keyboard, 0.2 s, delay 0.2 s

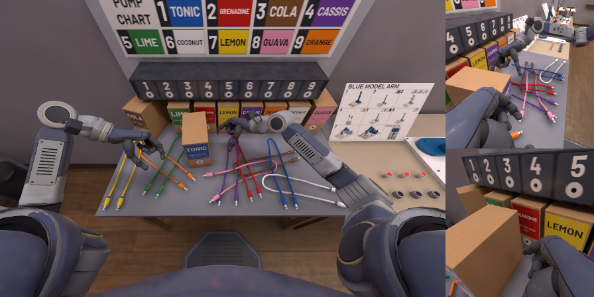R 9 498 401, -61 75 -24, -36 1 93, 72, tips 15 -12 123, 15 106 124, 6 44 74, -10 40 67, -21 39 60. L -219 418 243, 40 79 -47, -77 0 -64, 26, tips 15 -19 124, 15 -75 125, 6 -44 75, -10 -40 66, -22 -39 59. Base. Head 0 55. Camera 1441, 0 82 57, 100 0 0

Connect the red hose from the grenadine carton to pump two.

R> a13 f36 w8 e4 x1
